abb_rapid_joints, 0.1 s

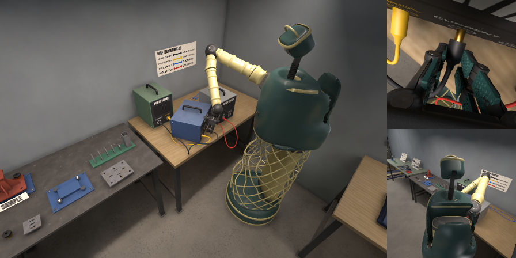R joints 113 33 37 136 -117 -55 127, 502 -147 71, 16 -6 -98, -35 -94 0, 24. Torso joints 778. Base. Camera 694 1094 1124, -3 -77 -64, -100 3 1
MoveAbsJ [112.9,33.2,36.8,136.3,-117.1,-54.6,127.2], vmax, fine, tool0;
g_MoveTo 23.6;
Set_torso [777.9];
Set_base [0.0,0.0,0.0];

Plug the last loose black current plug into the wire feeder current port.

MoveAbsJ [113.2,33.4,36.6,135.9,-116.7,-54.2,126.4], vmax, fine, tool0;
g_MoveTo 0.0;
